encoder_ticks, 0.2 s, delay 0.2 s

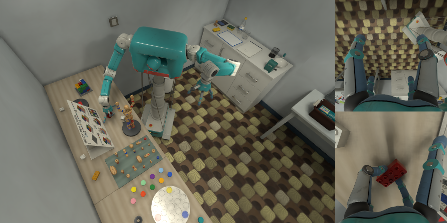R joints 17 27 -14 83 30 -93 112, 428 -353 19, 1 0 -100, -13 -99 0, 27, tips 0 -20 123, 95 0 110, 0 20 123, -93 0 112. L joints 87 75 -51 95 -73 115 -46, 431 352 517, 0 0 -100, -1 -100 0, 126, tips 0 73 123, 73 0 123, 0 -73 123, -73 0 123. Torso joints 565. Base. Camera 1119 218 1321, -54 -4 -84, -19 98 7
2240,2357,1883,2995,2391,994,3321,27,0,-20,123,95,0,110,0,20,123,-93,0,112,3037,2900,1466,3128,1214,3354,1525,126,0,73,123,73,0,123,0,-73,123,-73,0,123,565,0,0,2048

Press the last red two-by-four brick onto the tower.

2235,2392,1905,3081,2425,920,3346,10,0,5,107,87,0,116,0,-15,98,-87,0,116,3039,2900,1466,3128,1214,3354,1526,126,0,73,123,73,0,123,0,-73,123,-73,0,123,564,0,0,2048
